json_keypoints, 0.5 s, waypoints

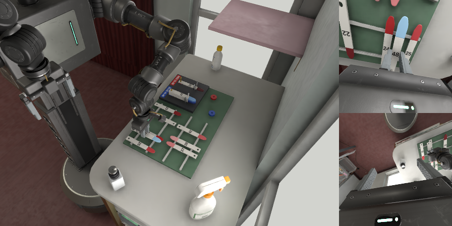R 340 -161 404, 0 0 -100, 0 100 0, 110. L 446 98 61, 1 0 -100, 17 -99 0, 20. Base. Camera 908 -328 952, -39 51 -77, 78 63 2
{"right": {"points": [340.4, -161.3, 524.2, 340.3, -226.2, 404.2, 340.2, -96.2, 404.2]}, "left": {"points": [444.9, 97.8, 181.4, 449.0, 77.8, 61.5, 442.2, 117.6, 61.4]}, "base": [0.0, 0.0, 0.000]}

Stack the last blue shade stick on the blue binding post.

{"right": {"points": [339.7, -160.3, 524.6, 339.7, -225.3, 404.6, 339.7, -95.3, 404.6]}, "left": {"points": [436.0, 219.0, 209.3, 439.9, 201.4, 89.3, 433.6, 236.9, 89.3]}, "base": [-0.5, 0.0, 0.000]}
